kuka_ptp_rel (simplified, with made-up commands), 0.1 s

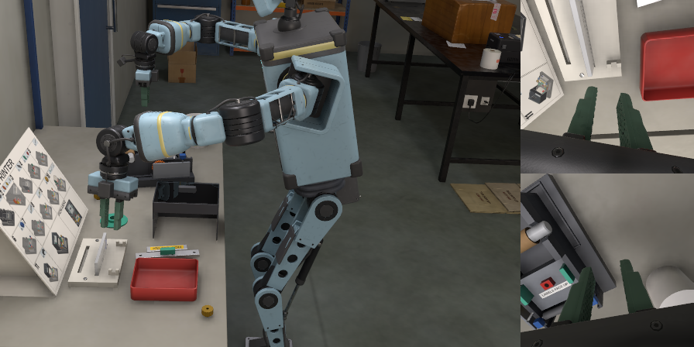R joints 105 41 -91 94 90 -90 57, 506 -219 201, 0 -1 -100, -5 -100 1, 30. L joints 116 62 -116 79 86 -75 -93, 513 533 152, 5 21 -98, -94 34 2, 24. Torso joints 488. Base. Camera 283 1873 959, -9 -89 -44, -100 6 7

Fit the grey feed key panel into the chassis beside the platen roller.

L: PTP_REL {A1 -3.07, A2 -3.33, A3 1.63, A4 -7.03, A5 4.80, A6 -0.10, A7 1.10}
